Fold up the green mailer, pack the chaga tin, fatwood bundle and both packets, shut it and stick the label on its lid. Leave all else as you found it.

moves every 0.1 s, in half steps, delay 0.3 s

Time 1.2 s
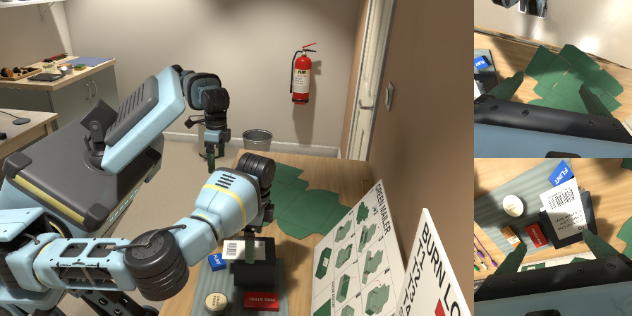C527 R510656433500600500523500597110e462616375 L483643522500600501522499598110e444591588

hold
R500494500 L500494500e495488497
R500480500e501494503 L500480500e485466494
R500462500e500486504 L498464499e480448491
R500450500e499476506 L498452499e478440490
R500452500499500497500e497470505 L500454500501500498500e482444492
R500462500e497470505 L500462500e487450495
R499466502500500500500e497470505 L500464500e489452496
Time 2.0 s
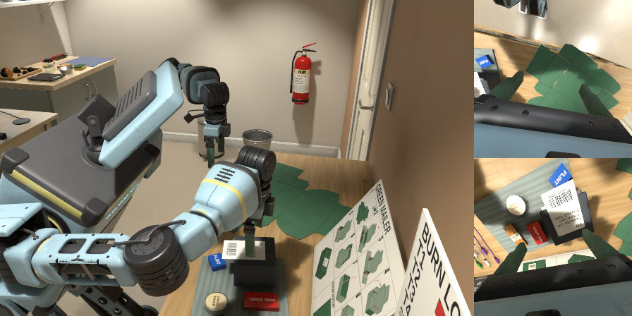C527 R510650433500600500523500597110e462615376 L483637522500600501522499598110e441585586

R500464500e497468505 L502464501e491452495
R500466500e496468507 L500466500e491450495
R500474500e495470504 L500472500499500502500e494450494
R500490500501500503500e498484503 Le499464495
R503502499e499496502 L503500499
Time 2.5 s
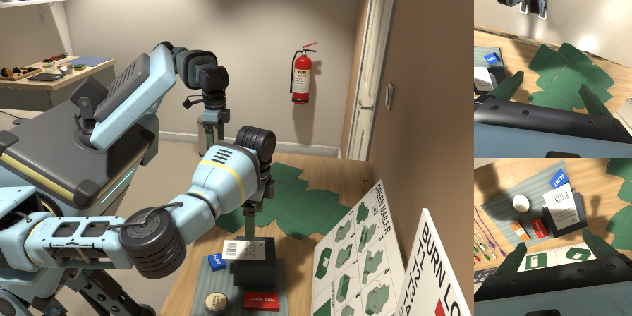C527 R510638433501600500523500597110e461606377 L483625522501600501522499598110e438570584

Re500502500
R500498500
hold
hold
B500501500
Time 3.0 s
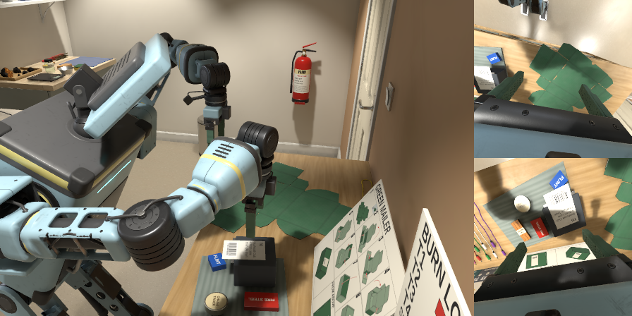C527 R510637433499600500523500597110e461602378 L483623522500600501522499598110e437563583

B499503500
B498506500
R499498502 B497509500
B496512500
B496515500
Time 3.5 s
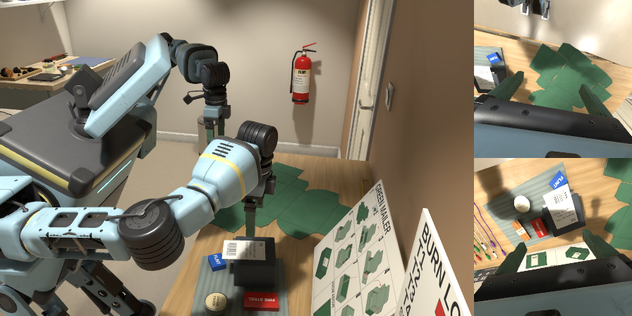C527 R510637434500600500523500597110e461602379 L483623522500600501522499598110e437563584

B495518500
B494521500
B493523499
B492525499
B492527500
